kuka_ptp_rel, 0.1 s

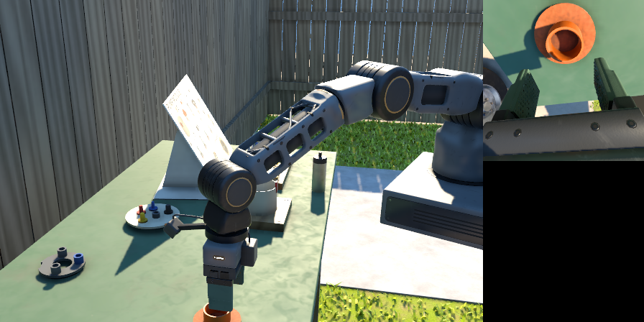R joints -67 73 43 0 64 46, 302 583 74, 1 1 -100, 36 -93 -1, 68. Torso joints 565. Base. Camera -124 1165 561, 53 -78 -34, -83 -56 0

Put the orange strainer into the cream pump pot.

PTP_REL {A1 0.34, A2 2.04, A3 -2.21, A4 -0.04, A5 0.12, A6 -0.33}
